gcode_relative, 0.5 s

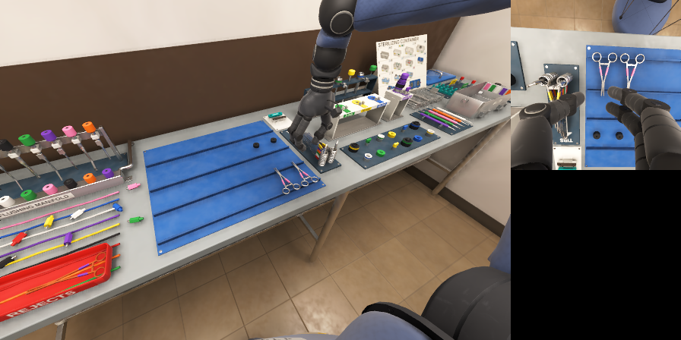R 629 -330 128, -1 2 -100, -19 98 2, 37, tips 0 -31 177, 15 29 177, -15 29 178. Base. Head -14 44. Camera 135 -26 537, 69 -17 -70, -24 -97 0

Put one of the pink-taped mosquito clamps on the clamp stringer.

G91 G1 X-45.5 Y77.7 Z-54.0 A-1.5 B-0.4 C2.0 S37.7
